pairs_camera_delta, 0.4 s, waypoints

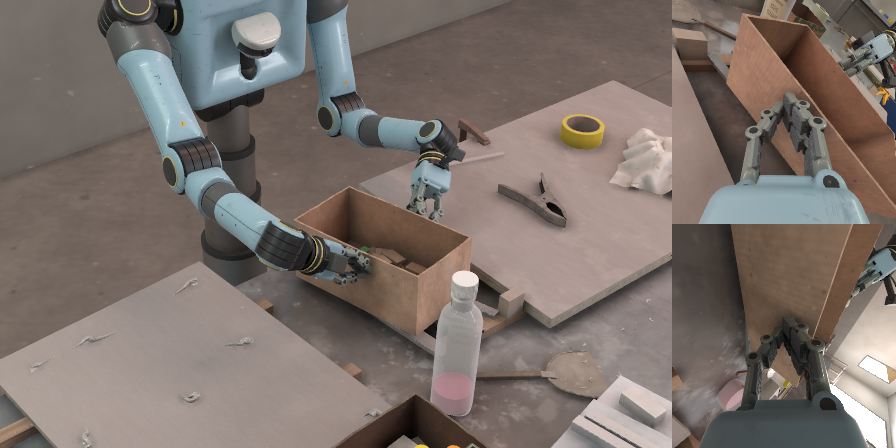R 45 86 1858, 60 22 77, 30 -95 4, 0. L 171 9 1975, -17 80 -58, -88 -39 -28, 0. Camera 1254, 2 -82 -57

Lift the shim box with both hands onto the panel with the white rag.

R: position x=+6 y=-8 z=-2 rotation rx=+1.2 ry=-1.1 rz=+0.9 grip=+1 | L: position x=-2 y=-1 z=-8 rotation rx=+0.7 ry=-1.0 rz=+1.7
